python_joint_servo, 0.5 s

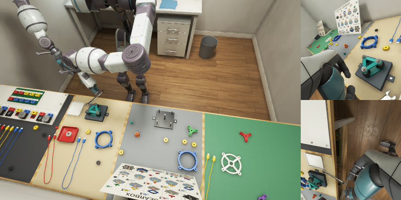R joints 49 104 -76 133 155 -16 74, 398 -316 133, 45 89 -5, -3 -4 -100, 22, tips 21 37 154, 30 79 154, 6 79 154. L joints 107 9 -105 110 68 -114 161, 550 -81 117, 1 2 -100, -52 -86 -2, 12, tips 24 -35 134, 26 -81 135, 9 -55 93. Torso joints 487. Base. Camera 1069 439 984, -51 -13 -85, -18 98 -4
right.servo_j([0.855, 1.819, -1.318, 2.325, 2.706, -0.285, 1.292])
right.gripper.move(0.022)
right.move_thumb(0.021, 0.037, 0.154)
right.move_index(0.030, 0.079, 0.154)
right.move_middle(0.006, 0.079, 0.154)
left.servo_j([1.868, 0.155, -1.833, 1.923, 1.180, -1.981, 2.806])
left.gripper.move(0.012)
left.move_thumb(0.024, -0.035, 0.134)
left.move_index(0.026, -0.081, 0.135)
left.move_middle(0.009, -0.055, 0.093)
torso.move(0.487)
base.move(0.000, 0.000, 0.000)

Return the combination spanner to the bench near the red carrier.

right.servo_j([0.851, 1.820, -1.314, 2.328, 2.702, -0.282, 1.297])
right.gripper.move(0.023)
right.move_index(0.030, 0.080, 0.154)
left.servo_j([1.840, 0.000, -1.992, 1.746, 1.241, -1.838, 2.906])
left.move_index(0.026, -0.080, 0.136)
left.move_middle(0.009, -0.055, 0.092)
